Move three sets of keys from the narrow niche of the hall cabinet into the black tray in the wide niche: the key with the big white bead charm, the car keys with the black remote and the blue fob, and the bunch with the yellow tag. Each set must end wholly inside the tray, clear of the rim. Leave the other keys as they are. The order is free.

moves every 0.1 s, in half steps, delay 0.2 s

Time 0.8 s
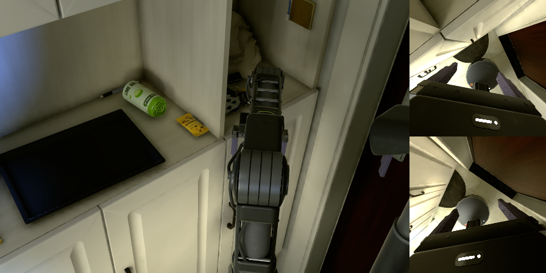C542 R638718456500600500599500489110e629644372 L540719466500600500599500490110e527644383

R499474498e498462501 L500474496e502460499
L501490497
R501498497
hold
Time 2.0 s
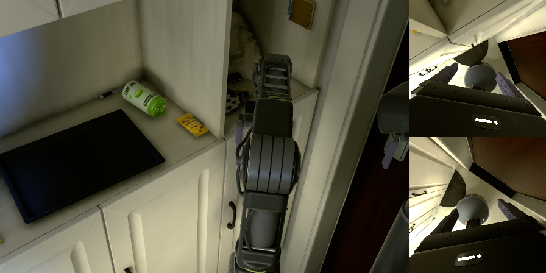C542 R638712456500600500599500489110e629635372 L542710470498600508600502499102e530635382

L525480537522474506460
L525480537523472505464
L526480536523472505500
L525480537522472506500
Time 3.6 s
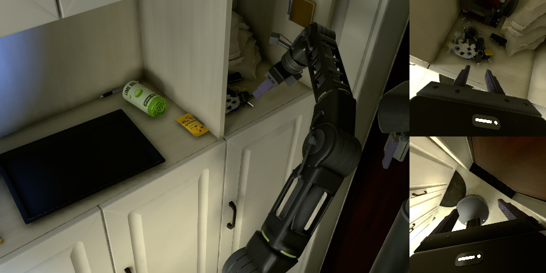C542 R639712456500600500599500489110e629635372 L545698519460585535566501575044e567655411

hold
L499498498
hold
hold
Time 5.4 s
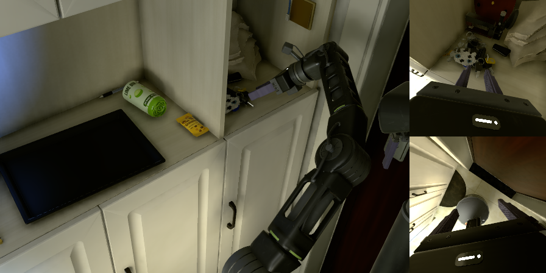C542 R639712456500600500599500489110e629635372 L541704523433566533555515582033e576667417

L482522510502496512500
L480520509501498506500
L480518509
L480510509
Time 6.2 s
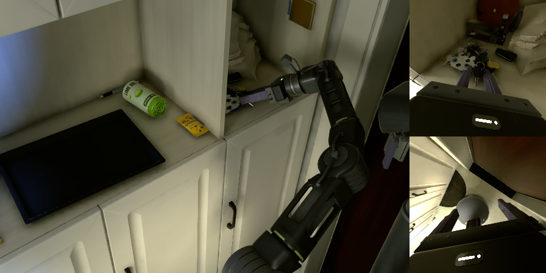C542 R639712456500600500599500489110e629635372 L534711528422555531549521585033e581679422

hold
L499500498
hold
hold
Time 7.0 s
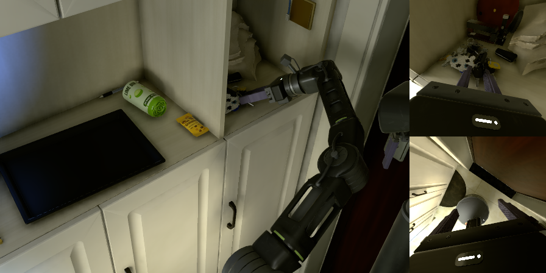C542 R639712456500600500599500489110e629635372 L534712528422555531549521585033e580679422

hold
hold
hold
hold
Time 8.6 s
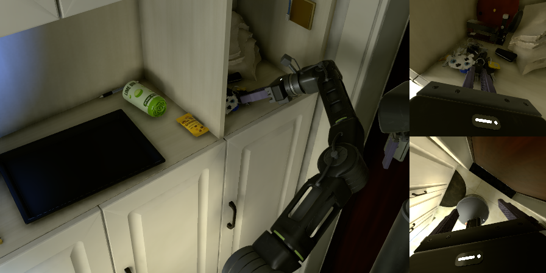C542 R639712456500600500599500489110e629635372 L534712528422554531549521585017e580679422

L498498496500500500497
hold
L499498498500500500497
hold
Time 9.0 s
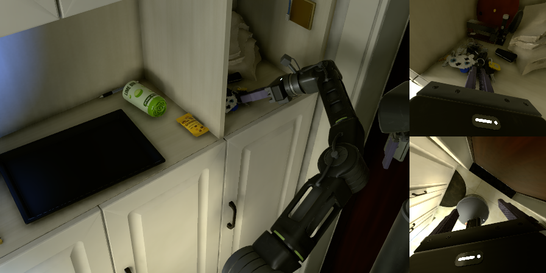C542 R639712456500600500599500489110e629635372 L534711528422554531549521585010e580679422

hold
hold
L498492496502500499500
L500478496506500499500
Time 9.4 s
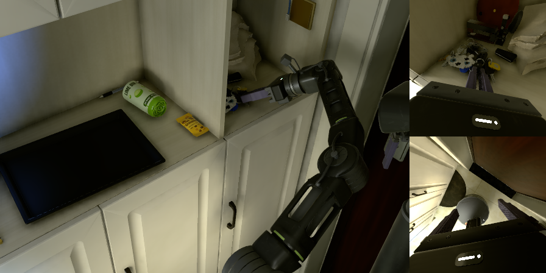C542 R639712456500600500599500489110e629635372 L534711528422554531549521585009e580679422

L501464497511500499500
L503454496513500499500
L506450490511502496500
L511450483506506490500
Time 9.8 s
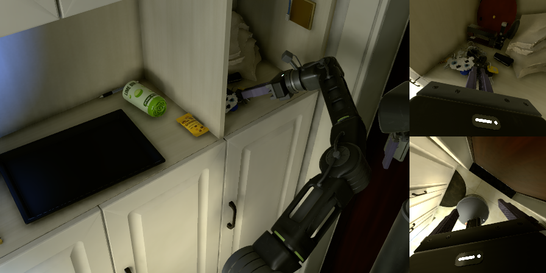C542 R639712456500600500599500489110e629635372 L535706528423553534549515586009e581677420

L514448476500510484500
L519446469496512477500
L524446464493514474500
L524450464493516474500
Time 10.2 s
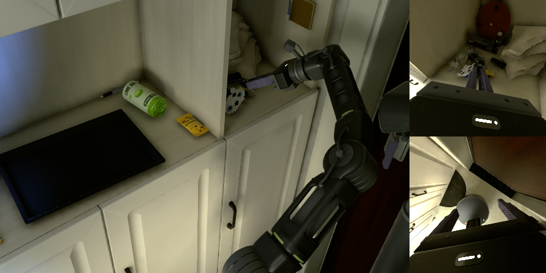C542 R639712456500600500599500489110e629635372 L538695524430559540555508583009e580669414

L519456469493514479500
L513468477494508485500
L507480487497504490500
L503492494
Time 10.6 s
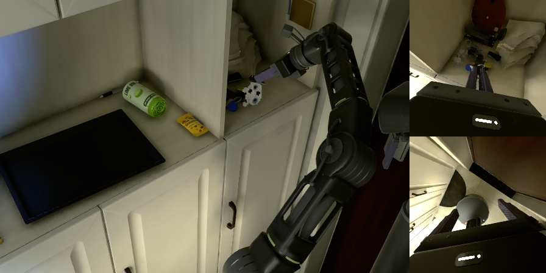C542 R639712456500600500599500489110e629635372 L543684517446572544564501577008e573656406

hold
L498498496500500500500
hold
hold
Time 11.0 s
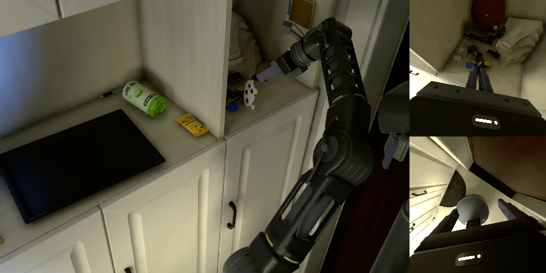C542 R639712456500600500599500489110e629635372 L544683516449574544565500576008e571654405

hold
L499500498
hold
hold
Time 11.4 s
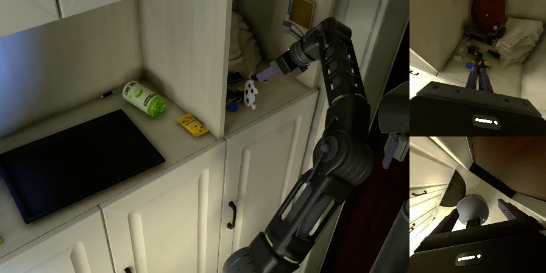C542 R639712456500600500599500489110e629635372 L544683516449574544565500576008e570654405

hold
hold
hold
hold
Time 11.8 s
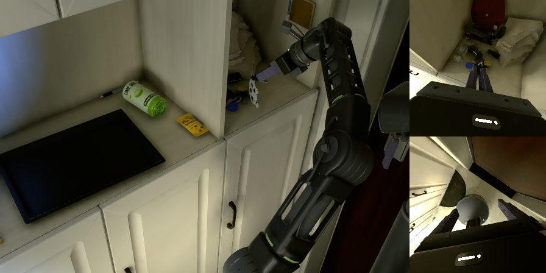C542 R639712456500600500599500489110e629635372 L544683516449574544565500576008e571654405

hold
hold
hold
hold
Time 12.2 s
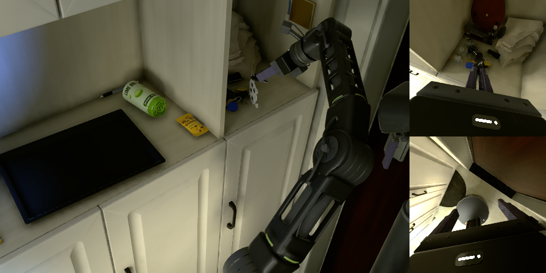C542 R639712456500600500599500489110e629635372 L544683516449574544565500576008e571654405

hold
hold
Le511510503
Le525522504
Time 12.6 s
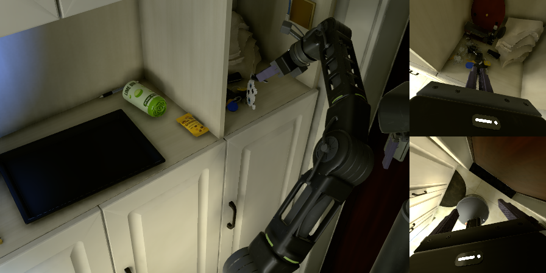C542 R639712456500600500599500489110e629635372 L544683516449574544565500576008e571654405

Le532528508
Le531530510
Le527534512
L500496491e523526505
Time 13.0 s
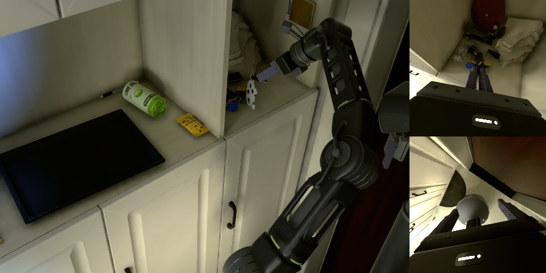C542 R639712456500600500599500489110e629635372 L544683516449574544565500576008e575658406

L504492477e519510485
L507486455501500502500e521496459
L510482431502500504500e528492434
L514478413502500504500e530494417
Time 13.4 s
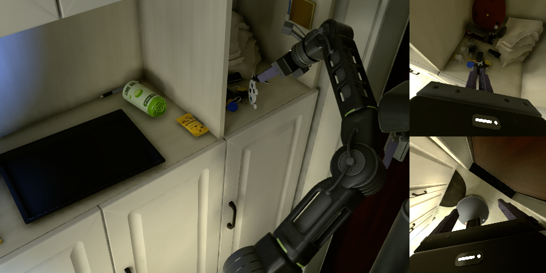C542 R639712456500600500599500489110e629635372 L544682513449574544565500576008e580662405

L511474405502500504500e524496411
L501476402502498504500e517498411
L483480402e509496413
L462484407e501494419
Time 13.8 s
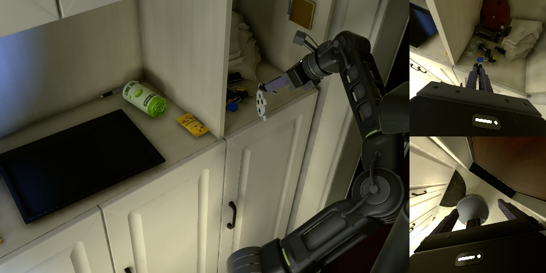C542 R639712456500600500599500489110e629635372 L547677494448572546566500575008e587661387

L441492414497498499500e500500434
L428496423e509516458
L419498433496498497500e520526482
L413498441e517518498
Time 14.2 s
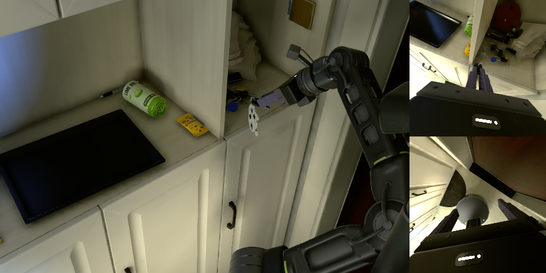C542 R639712456500600500599500489110e629635372 L538675474448572546566499576008e588660369

L408500450497500499500e504504503
L404502462497500499500e492492511
L399502474497498499500e483478519
L397502488e471464523
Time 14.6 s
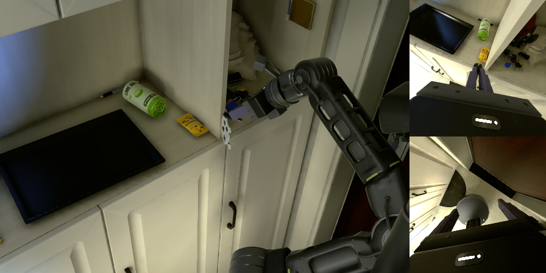C542 R639712456500600500599500489110e629635372 L519675462449573545566500575008e590663366

L398504501e463458527
L396504510e455456534
L397504516e451456539
L399504519e445458542
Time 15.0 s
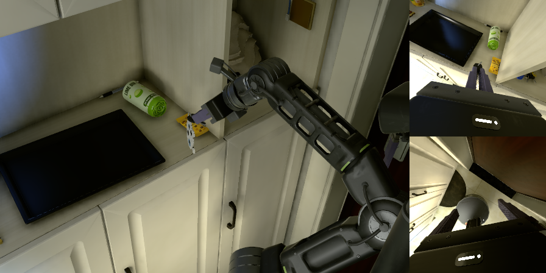C542 R639712456500600500599500489110e629635372 L497676461449574544565500576008e584656370

L400504521e438460541
L400502521e433464539
L400504521e428466540
L403508519e428472535
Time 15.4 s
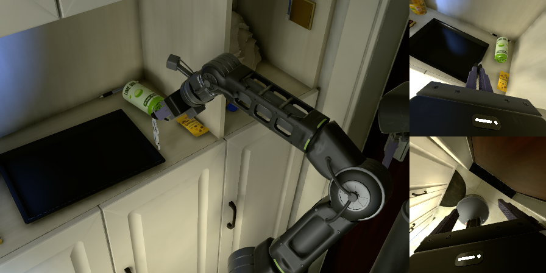C542 R639712456500600500599500489110e629635372 L474677465449575543565500576008e571646379

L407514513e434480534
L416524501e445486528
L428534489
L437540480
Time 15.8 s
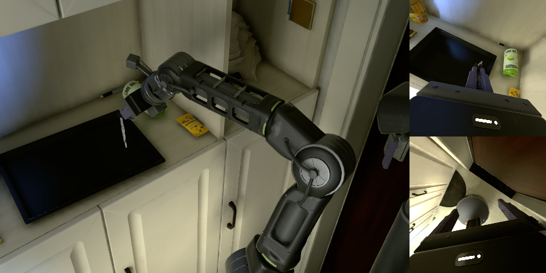C542 R638712456500600500599500489110e629635372 L453680469449575543565500576008e555640387

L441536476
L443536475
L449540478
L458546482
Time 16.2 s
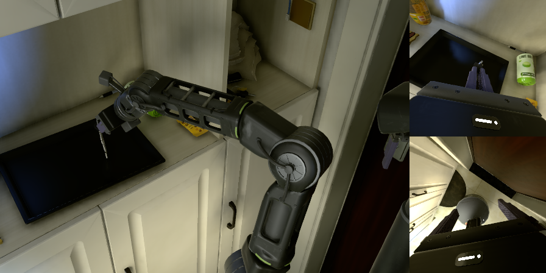C542 R638712456500600500599500489110e629635372 L438689464449574544565500576009e545637389

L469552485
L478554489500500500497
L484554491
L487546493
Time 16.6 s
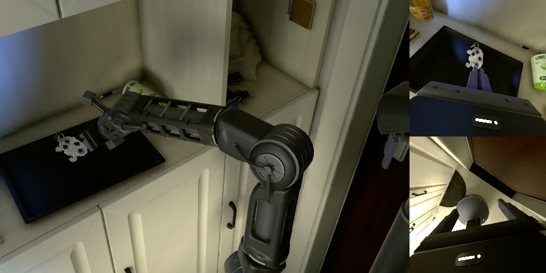C542 R638712456500600500599500489110e629635372 L429700461449574544565500576005e536636388

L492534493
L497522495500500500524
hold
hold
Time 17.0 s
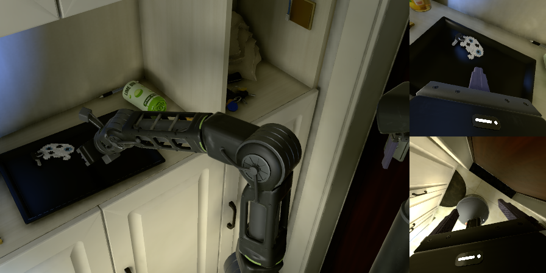C542 R638712456500600500599500489110e629635372 L427710460449574544565500576000e531636388

hold
hold
hold
hold
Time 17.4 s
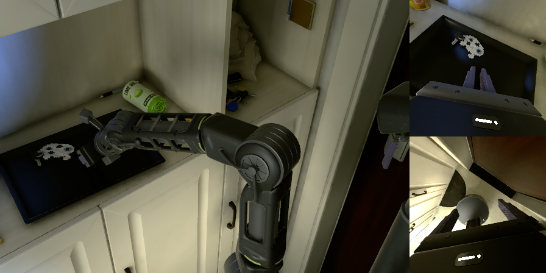C542 R638712456500600500599500489110e629635372 L427710460449574544565500576020e530636388

hold
hold
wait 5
L489496504500500500496
L472492511499500498500
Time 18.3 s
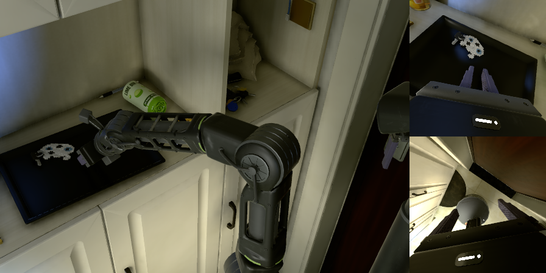C542 R638712456500600500599500489110e629635372 L427710460449574544565500576024e530636388

L452490520498500496500
L439490529498500496500
L435496531499500498500
L441500530500500500496
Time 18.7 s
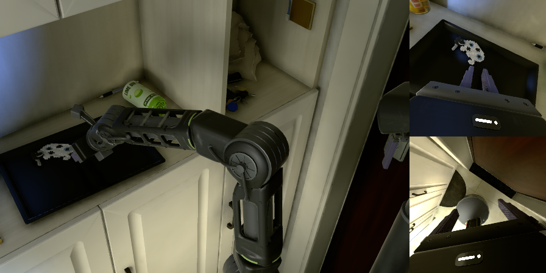C542 R638712456500600500599500489110e629635372 L421709463451576543565500576023e523636390

L455502522
L469504515e454512496
L484510509e473508497
L497514499
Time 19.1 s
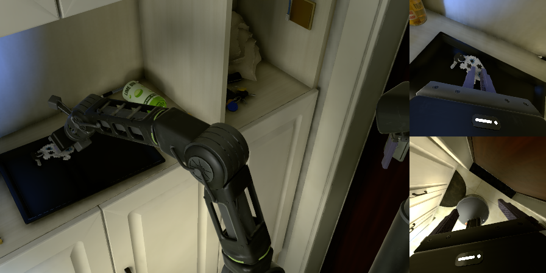C542 R638712456500600500599500489110e629635372 L408710469452577542565500576016e508640392

L508510482
L516508466
L518506458
L519504451
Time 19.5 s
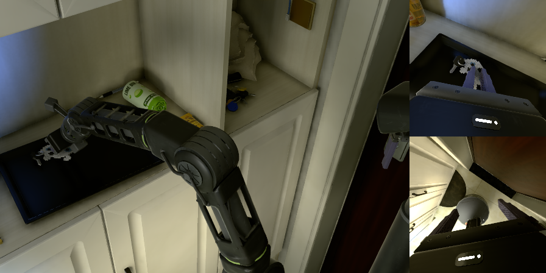C542 R638712456500600500599500489110e629635372 L406712469451577542565500576016e504641390

L518502449
L518504449
L515504453
L513502461
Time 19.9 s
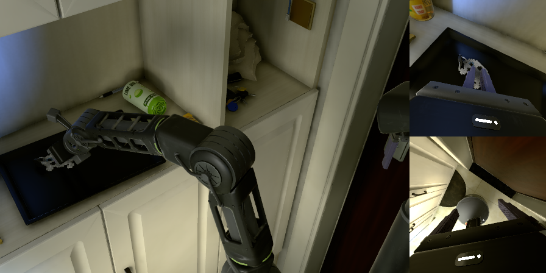C542 R638712456500600500599500489110e629635372 L409712460451576543566500575016e512638388

L509502475
hold
hold
hold
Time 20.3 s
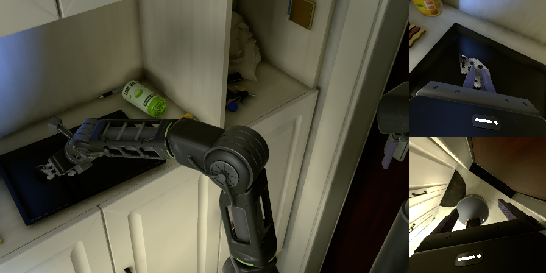C542 R638712456500600500599500489110e629635372 L412712453451576543566500575016e517637387

L509488491501500502500e520498507
L516472484504500503524e541496512
L532454483506498506500e565496514
L548450483504500507500e581498510
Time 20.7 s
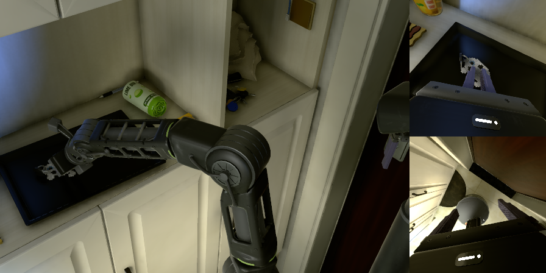C542 R638712456500600500599500489110e629635372 L412712452451576543566500575016e519636387

L573460492e589504504
L592476502500500500500e597510501
L602486508499498498500e598516501
L605490508498500496500
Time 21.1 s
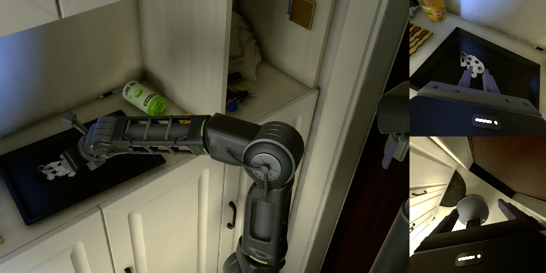C542 R638712456500600500599500489110e629635372 L423702450448573545565501576034e536636389

L605492508495500496500
L603492509495500496500
L604492511497500495500
L605492508e579540477
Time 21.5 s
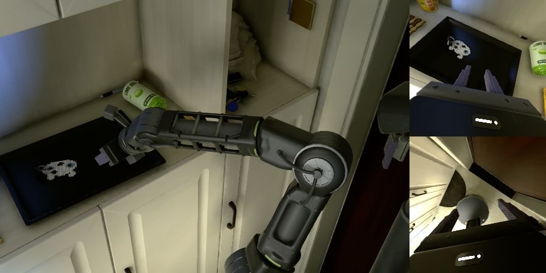C542 R638712456500600500599500489110e629635372 L446700452448574543565501576040e558641389

L605494508497500495500e573542471
L605494508
L603492509497500495500
L603492509
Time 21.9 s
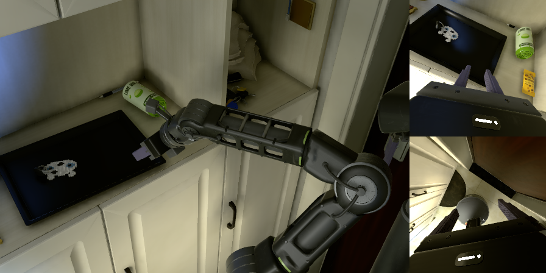C542 R639712456500600500599500489110e629635372 L469698454450575542565500576040e576651385

L603492514495500496500
L603492516
L599494523497500495500
L599496530497500495500e512516473
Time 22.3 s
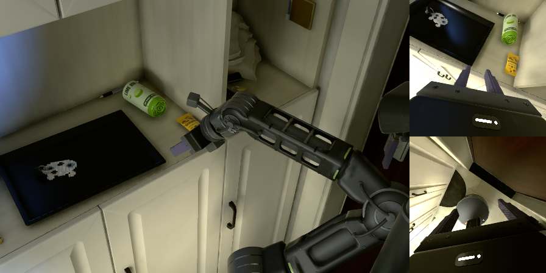C542 R639712456500600500599500489110e629635372 L492696457451577541564500576040e590663379

L595496539e498498471
L591496546498500496500e488486479
L588498552497500495500e482476492
L582498558e486480512
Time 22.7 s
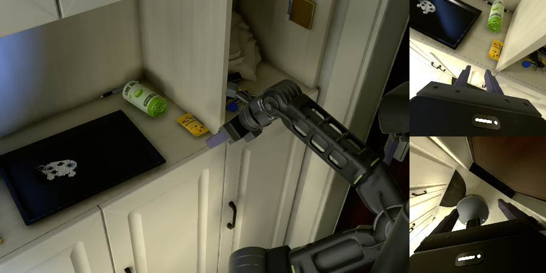C542 R639712456500600500599500489110e629635372 L513695464452579539564500577040e594668374

L579498564498500496500e488482527
L573500570500500496500e489488543
L558502580e483486555
L540502590502500495500e472482570
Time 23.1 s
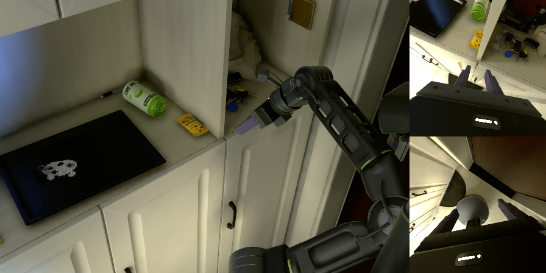C542 R639712456500600500599500489110e629635372 L532695478454580537563501577040e591664376

L519500597503500494500
L501502602505500493500
L491502603
L485502602506502494500
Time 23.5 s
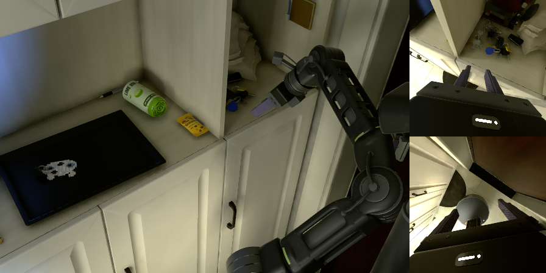C542 R639712456500600500599500489110e629635372 L542695497456582537563499578040e586662392

L485504597506502494500
L486502590506502494500e442510582
L488500569e451510564
L490498544504500498500
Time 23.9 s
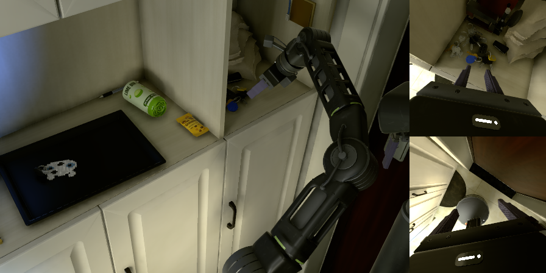C542 R639712456500600500599500489110e629635372 L541697520459583539562494578040e577664412

L495498521504500498500
hold
L499498498
hold
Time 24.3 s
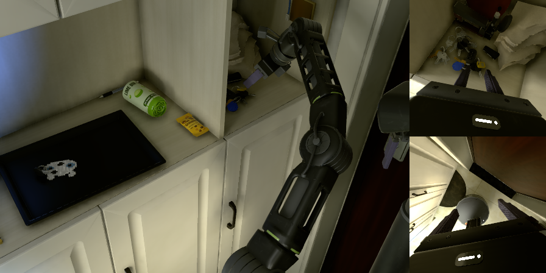C542 R639712456500600500599500489110e629635372 L539697531460583540562492578040e568666423

hold
hold
L496498497
L495498498
hold
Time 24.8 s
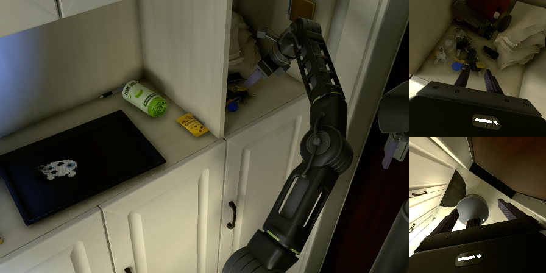C542 R639712456500600500599500489110e629635372 L539697531461582541562491578040e569666422

hold
hold
L491508505499498503496
L481516515500494504500
L469526526500488509500
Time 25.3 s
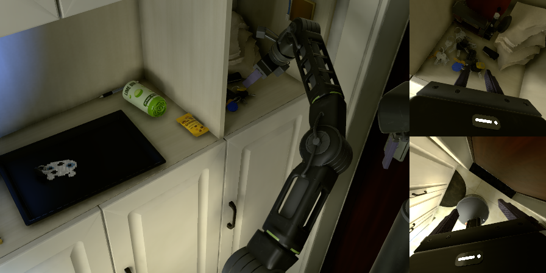C542 R639712456500600500599500489110e629635372 L538697531461582541562491578040e568666423

L460534531500486512500
L466532526499490510496
L475522516498494505500
L482518508499498503496
